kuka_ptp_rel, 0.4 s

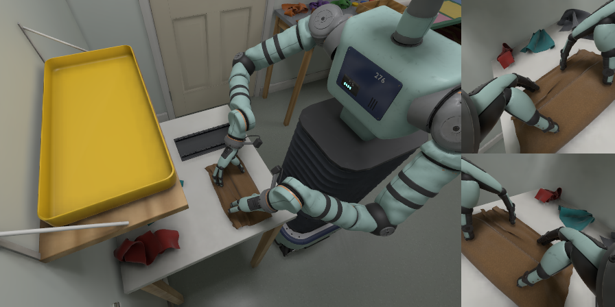R joints 52 39 -59 103 56 -70 93, 486 -28 21, -15 36 -92, 98 14 -11, 79, tips 12 -5 104, 18 83 105, 4 89 105. L joints 25 14 -18 106 53 -94 60, 485 78 20, -13 -36 -92, -99 14 9, 76, tips 13 4 105, 18 -82 105, 4 -88 105. Torso joints 227. Base. Camera 673 336 709, -26 -53 -80, -91 40 3

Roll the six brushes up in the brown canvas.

R: PTP_REL {A1 -0.02, A2 0.02, A3 0.01, A4 0.11, A5 -0.08, A6 -0.05, A7 0.08}
R: GRIP(73.4)
R: SET_thumb({thumb_x -0.1, thumb_y 2.8, thumb_z -0.1})
R: SET_index({index_x 0.1, index_y -1.9, index_z 0.0})
R: SET_middle({middle_x 0.9, middle_y -4.9, middle_z 0.1})
L: PTP_REL {A1 0.06, A2 -0.01, A3 0.04, A4 0.03, A5 0.21, A6 -0.25, A7 0.15}
L: GRIP(55.3)
L: SET_thumb({thumb_x 0.1, thumb_y -11.2, thumb_z 0.6})
L: SET_index({index_x 0.2, index_y 7.6, index_z 0.6})
L: SET_middle({middle_x 0.5, middle_y 7.7, middle_z 0.5})
